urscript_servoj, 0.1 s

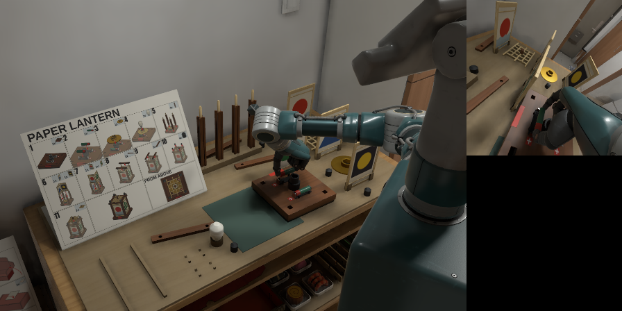R joints 38 65 -47 90 43 -107 139, 458 -492 82, 12 -3 -99, -52 -85 -4, 29, tips 15 17 124, 15 76 125, 6 45 62, -11 43 56, -22 42 51. Torso joints 697. Base. Camera 28 486 881, 43 -69 -58, -85 -53 0
servoj([0.6579, 1.1299, -0.8194, 1.5682, 0.7426, -1.8634, 2.4309])
rq_move(179)
set_thumb([0.015, 0.017, 0.124])
set_index([0.015, 0.076, 0.125])
set_middle([0.006, 0.045, 0.062])
set_ring([-0.011, 0.043, 0.056])
set_little([-0.022, 0.042, 0.051])
set_torso([0.697])
set_base([0.000, 0.000, 0.0000])

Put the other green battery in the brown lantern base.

servoj([0.6579, 1.1256, -0.8228, 1.5657, 0.7323, -1.8570, 2.4295])
rq_move(218)
set_thumb([0.015, 0.034, 0.121])
set_index([0.017, 0.059, 0.122])
set_ring([-0.011, 0.043, 0.055])
set_little([-0.021, 0.041, 0.051])
